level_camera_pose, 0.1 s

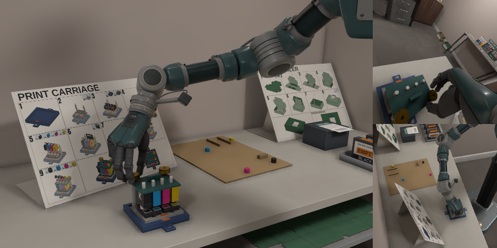R -116 344 825, 0 100 0, -44 0 -90, 32, tips 15 23 125, 24 70 126, 6 70 125, -10 40 66, -21 40 59. Base. Camera 445, 0 26 97, 100 -1 0
R471586456500600500456500410032t500500500i500500500m500500500r500500500l500500500 B500500500

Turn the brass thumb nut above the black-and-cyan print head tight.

R471586456500600500457500410032i500500499
